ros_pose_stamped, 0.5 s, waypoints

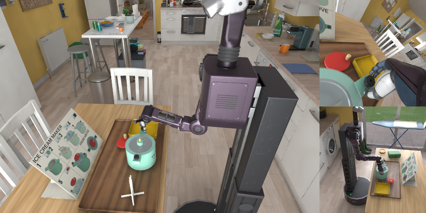R 427 -253 153, 0 0 -100, 48 -88 0, 35, tips 12 16 105, 20 64 105, 5 63 105, -8 34 55, -18 33 50. Base. Camera 164 676 956, 14 -82 -56, -99 -16 -2
pose: {position: {x: 0.4273, y: -0.2534, z: 0.1534}, orientation: {x: -0.969, y: -0.248, z: 0.002, w: 0.001}}
gripper: {position: 0.0352}
thumb: {thumb_x: 0.0124, thumb_y: 0.0157, thumb_z: 0.1047}
index: {index_x: 0.0197, index_y: 0.0635, index_z: 0.1054}
middle: {middle_x: 0.0053, middle_y: 0.0635, middle_z: 0.1052}
ring: {ring_x: -0.0081, ring_y: 0.0339, ring_z: 0.0554}
little: {little_x: -0.0179, little_y: 0.0330, little_z: 0.0499}
base: {forward: 0.0000, left: 0.0000, turn_left: 0.000}

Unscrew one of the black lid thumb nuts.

pose: {position: {x: 0.4281, y: -0.2528, z: 0.1529}, orientation: {x: -0.968, y: -0.252, z: 0.002, w: 0.002}}
gripper: {position: 0.0254}
thumb: {thumb_x: 0.0124, thumb_y: 0.0207, thumb_z: 0.1047}
index: {index_x: 0.0197, index_y: 0.0585, index_z: 0.1054}
middle: {middle_x: 0.0053, middle_y: 0.0585, middle_z: 0.1052}
ring: {ring_x: -0.0082, ring_y: 0.0336, ring_z: 0.0548}
little: {little_x: -0.0178, little_y: 0.0330, little_z: 0.0501}
base: {forward: 0.0001, left: 0.0000, turn_left: 0.000}
